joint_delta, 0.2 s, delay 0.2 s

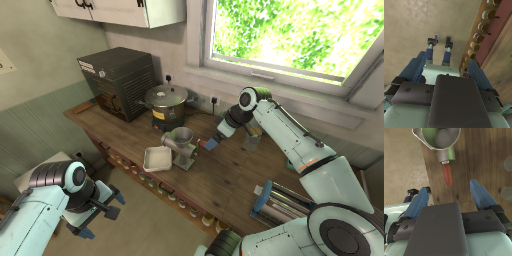R joints 8 -36 -22 98 -11 77 -38, 136 -448 301, 42 0 -91, 0 -100 0, 94. L joints -48 22 -1 82 -19 86 49, 293 -53 227, 0 0 -100, 0 -100 0, 94. Torso joints 288. Camera 0 -70 717, 39 -62 -68, -84 -54 0

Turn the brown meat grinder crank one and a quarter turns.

R502498507463502541498500
